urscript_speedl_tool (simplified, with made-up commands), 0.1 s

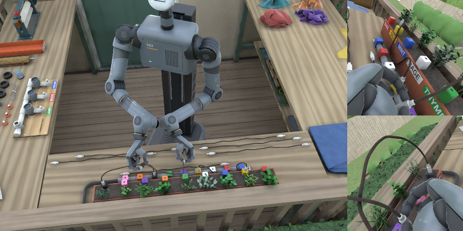R -186 1253 645, 44 56 -70, -89 19 -41, 0, tips 16 35 107, 25 58 109, 6 45 63, -14 43 56. L 14 1336 720, -18 52 -84, -98 -18 10, 0, tips 17 -35 107, 25 -57 110, 6 -45 63, -14 -43 56. Base. Camera 1412, -2 80 61, 100 3 0

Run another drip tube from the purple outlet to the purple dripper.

right: speedl(in_tool([-0.024, 0.010, 0.021, 0.00, 0.02, -0.02]), a=5)
right: rq_move(255)
right: set_thumb([-0.005, -0.033, 0.019])
right: set_index([0.000, 0.030, 0.025])
right: set_middle([0.000, 0.000, 0.000])
right: set_ring([0.000, 0.000, 0.000])
left: speedl(in_tool([-0.014, -0.001, 0.002, 0.00, 0.00, 0.00]), a=5)
left: rq_move(255)
left: set_thumb([0.000, 0.000, 0.000])
left: set_index([0.000, 0.000, 0.000])
left: set_middle([0.000, 0.000, 0.000])
left: set_ring([0.000, 0.000, 0.000])
set_base([0.000, 0.000, 0.00])
